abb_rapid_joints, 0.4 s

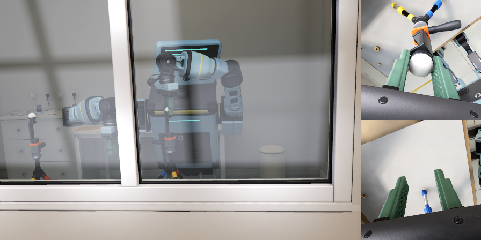R joints 131 62 -80 120 -78 103 -24, 432 -288 218, 0 -1 -100, -99 10 0, 38. L joints 164 3 -99 69 131 -100 12, 475 -20 399, 0 1 -100, -81 -59 0, 31. Torso joints 327. Base. Camera 2051 221 643, -98 -12 -17, -11 99 -4
T_ROB_R: MoveAbsJ [131.0,61.5,-80.5,120.0,-77.9,103.1,-23.8], vmax, fine, tool0;
T_ROB_R: g_MoveTo 38.1;
T_ROB_L: MoveAbsJ [163.7,3.3,-99.0,68.5,130.7,-100.0,11.8], vmax, fine, tool0;
T_ROB_L: g_MoveTo 30.8;
Set_torso [327.3];
Set_base [0.0,0.0,0.0];

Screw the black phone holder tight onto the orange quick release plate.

T_ROB_R: MoveAbsJ [131.0,61.5,-80.5,120.0,-78.0,103.1,-23.8], vmax, fine, tool0;
T_ROB_L: MoveAbsJ [164.3,3.2,-100.1,68.7,131.4,-99.3,60.2], vmax, fine, tool0;
T_ROB_L: g_MoveTo 28.4;
